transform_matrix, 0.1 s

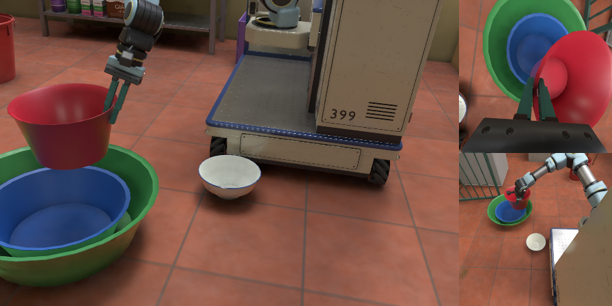R 693 -460 287, 30 -28 -91, 11 -94 32, 10. Camera 1549 -42 724, -86 -13 -49, -18 98 6
matrix: 0.949 0.106 0.298 0.693 0.194 -0.940 -0.281 -0.460 0.250 0.325 -0.912 0.287; gripper: 0.010

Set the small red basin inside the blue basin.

matrix: 0.926 0.190 0.327 0.739 0.281 -0.924 -0.259 -0.451 0.253 0.332 -0.909 0.260; gripper: 0.000
